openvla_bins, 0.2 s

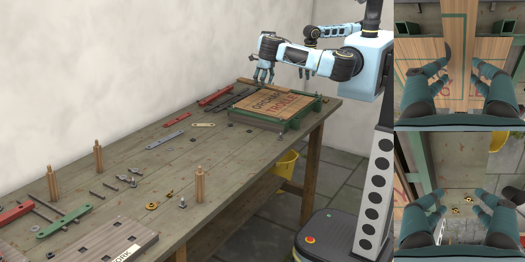R 576 -293 2131, 1 91 42, 60 -35 73, 53, tips 19 -34 131, 19 35 131, -19 34 131, -19 -33 131. L 323 -232 1996, -4 91 42, 62 -31 72, 39, tips 19 27 131, 19 -28 131, -19 -27 131, -19 28 131. Base. Camera 1593, -1 -91 -42

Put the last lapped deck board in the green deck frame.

126 128 126 128 128 128 120 128 128 128 128 128 128 128 128 128 128 128 128 126 129 126 129 128 127 54 128 128 128 128 128 128 128 128 128 128 128 128 128 115 128
